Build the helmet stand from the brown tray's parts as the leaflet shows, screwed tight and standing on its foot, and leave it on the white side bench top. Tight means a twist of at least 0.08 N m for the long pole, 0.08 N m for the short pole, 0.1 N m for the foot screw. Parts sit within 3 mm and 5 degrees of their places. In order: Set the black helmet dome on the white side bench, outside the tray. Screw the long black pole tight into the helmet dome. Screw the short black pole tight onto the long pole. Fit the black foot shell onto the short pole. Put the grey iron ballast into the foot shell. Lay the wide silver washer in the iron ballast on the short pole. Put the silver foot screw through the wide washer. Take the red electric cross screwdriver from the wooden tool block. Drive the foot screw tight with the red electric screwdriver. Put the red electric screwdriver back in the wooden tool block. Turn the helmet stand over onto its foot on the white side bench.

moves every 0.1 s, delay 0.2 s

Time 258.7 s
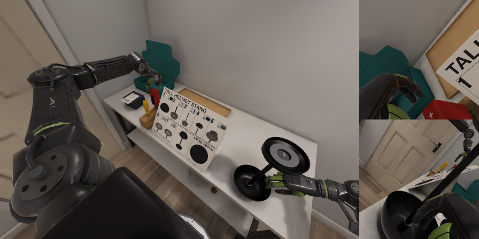C547 R600648290466593516416462539035t515522625i524572625m506572625r490540566l479539560e609603209 L460607417475595518441500419062t515492625i524415625m506415626r490459566l479461559e413551329 E537546

R496512500 L500517498e503501501
R497507499 L500516498e503501503
L501514498e503502503
L500509498e502502502
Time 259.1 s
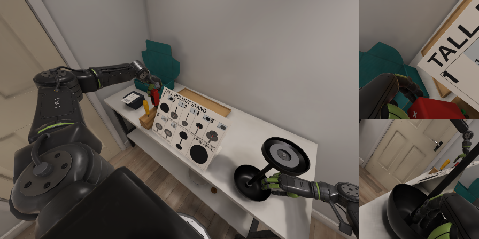C547 R599654291466593516416462539035t515522625i524572625m506572625r490540566l479539560e607605210 L460616417475595518441500419062t515492625i524415625m506415626r490459566l479461559e414552329 E537546

Le501501501
hold
L500499498500500500500r500501501
hold
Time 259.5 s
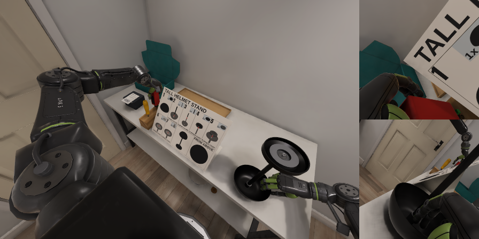C547 R598655291466593516416463539035t515522625i524572625m506572625r490540566l479539560e607605210 L461619417475595518441500419062t515492625i524415625m506415626r490459566l479461559e415553330 E537546

Rt500507500i500495500m500495500 Lt500495500i500506501m500505500
Lt500496500
Rt500506500i500495500m500495500 Lt500496500i500505500m500505500
Rt500505500i500495500m500495500 Lt500496500i500505500m500505500
Rt500505500i500495500m500495500 Li500506500m500505500
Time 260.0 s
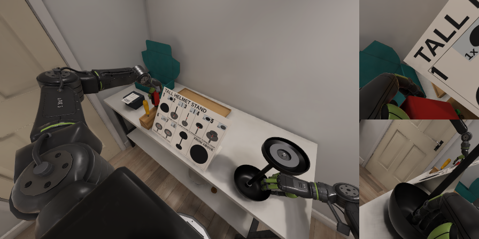C547 R598655291466593516416463539026t515527625i524568625m506568625r490540566l479539560e607605210 L461619417475595518441500419055t515488625i524419626m506419626r490460566l479461559e415553330 E537546

Rt500505500i500495500m500495500 Lt500496500i500506500m500505500
Rt500505500i500495500m500495500 Lt500496500i500506500m500505500
Rt500505500i500495500m500495500 Lt500496500i500502500m500505500
Rt500505500i500494500m500495500 Lt500495500m500506500
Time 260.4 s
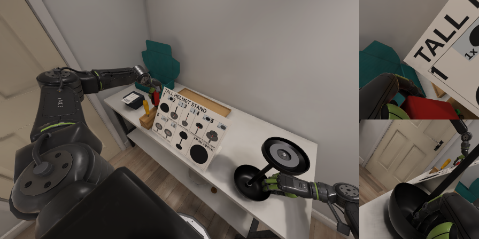C547 R598655291466593516416463539014t515533625i524562625m506562625r490540566l479539560e607605210 L461619417475595518441500419044t515484625i524426626m506425626r490460566l479461559e415553330 E537546

Rt500505500i500494500m500495500 Lt500495499i499505499m500503499r500499500
Rt500500499i500494500m500495500 Lt501483497i498511498m500508497r500499498l500499498
Rt500500499i500495500m500495500 Lt502471492i498517496m500514495r500500497l500500497
Rt500510497i499496498m500498498 Lt503467490i498518495m500515494r500500497l501500497
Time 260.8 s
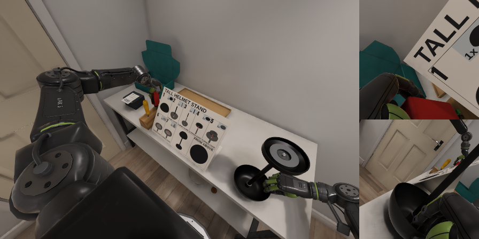C547 R598655291466593516416463539003t515538625i524555626m506556625r490540566l479539560e607605210 L461619417475595518441500419039t515482625i524427626m506428626r490460566l479461559e415553330 E537546

Rt502523492i497492496m499494496r500500497l500500498 Lt502469491r500500497l501500498
Rt504533485i496487493m499489493 L500499499t503466489i498518495m499516494r499500497l501499498
Rt505534483i496484492m499487492r500500497l501500497 Lr499500497l500500498
Rt504532484m498486492r500500497 Lt502473492i499514496m499512496r500500497l500500498
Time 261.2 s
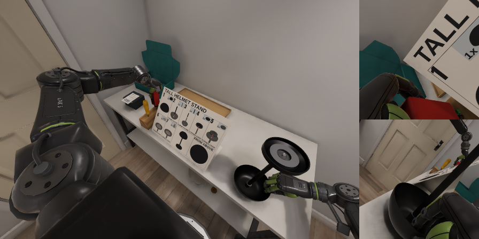C547 R599655291466593516416463539000t515539624i524553626m506554625r490540565l479539559e607605210 L461619417475595518441500419036t515480625i524429625m507430625r491460563l479461556e415553330 E537546

Rr500500497l501500498 Lt502474493l500500498
Rm496488493r500500497l500500498 Lt502470492i498516496m500513496r500499497l500499498
Rr500500497l500500498 Lt502467490i498517496m500514495l500499498
Lt503465489i498517495m500515495r500499498
